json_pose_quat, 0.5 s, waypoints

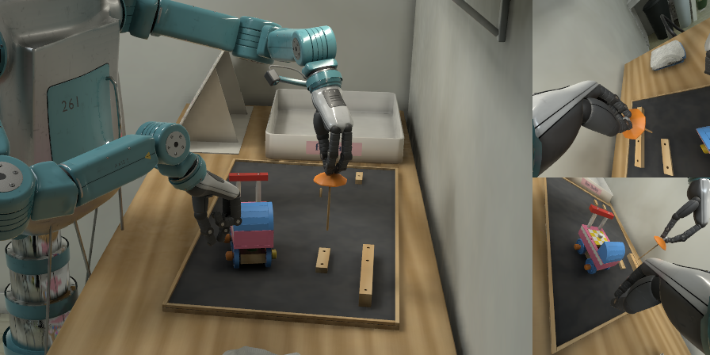R 432 -60 130, 0 0 -100, 57 82 0, 0, tips 15 37 125, 16 56 125, 6 44 74. L 580 105 227, 0 -2 -100, -75 66 -2, 2, tips 15 -37 125, 24 -55 126, 6 -54 125. Base. Camera 1045 -1313 791, -36 86 -37, 92 39 1
{"right": {"position": [0.432, -0.060, 0.130], "rotation": [0.000, 0.297, 0.955, 0.001], "gripper": 0.000, "thumb": [0.015, 0.037, 0.125], "index": [0.016, 0.056, 0.125], "middle": [0.006, 0.044, 0.074]}, "left": {"position": [0.580, 0.105, 0.227], "rotation": [0.003, 0.414, -0.910, 0.010], "gripper": 0.002, "thumb": [0.015, -0.037, 0.125], "index": [0.024, -0.055, 0.126], "middle": [0.006, -0.054, 0.125]}, "base": [0.000, 0.000, 0.000]}

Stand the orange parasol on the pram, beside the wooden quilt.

{"right": {"thumb": [0.015, 0.038, 0.125], "index": [0.016, 0.056, 0.126], "middle": [0.006, 0.044, 0.075]}, "left": {"position": [0.448, 0.123, 0.245], "rotation": [-0.004, 0.127, -0.992, 0.004], "gripper": 0.000, "thumb": [0.016, -0.046, 0.121], "index": [0.023, -0.051, 0.124], "middle": [0.007, -0.050, 0.124]}}
